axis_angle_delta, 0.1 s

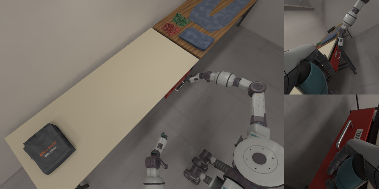R 823 -657 698, 62 -42 -66, 29 91 -30, 10, tips 22 43 153, 30 73 154, 5 73 155. L 606 189 936, 12 -35 -93, -29 88 -37, 44, tips 21 -25 153, 30 -90 154, 6 -90 154. Base. Camera 638 441 2178, 27 -33 -90, -74 -67 2

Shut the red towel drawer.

right position: 0.2 0.0 0.1; rotation: -0.24 -0.84 -0.49 0.2; gripper: 1.2; thumb: 0.0 -0.1 0.1; index: 0.0 0.1 0.1; middle: -0.1 0.2 0.1
left position: 0.0 0.0 0.0; gripper: 4.4; thumb: 0.0 0.0 0.0; index: 0.0 0.0 0.0; middle: 0.0 0.0 0.0
base: 0.0 0.0 0.0
